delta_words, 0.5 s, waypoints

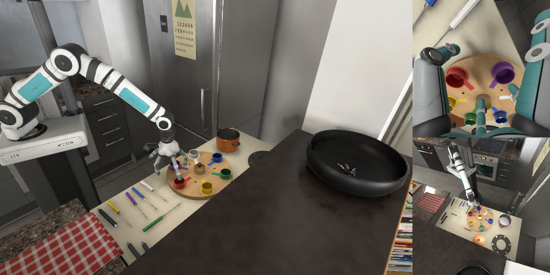R -173 716 838, 1 100 1, 70 -1 72, 125, tips 0 -72 147, 113 -36 129, 41 57 147, -41 56 146, -113 -36 129. Base. Camera 809, 0 55 83, 100 0 0

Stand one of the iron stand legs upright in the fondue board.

R left 11 up 3 near 81 cw 41 tipleft 1 close 35t500514500i500500500m488483500r512483500l500500500 B500500500
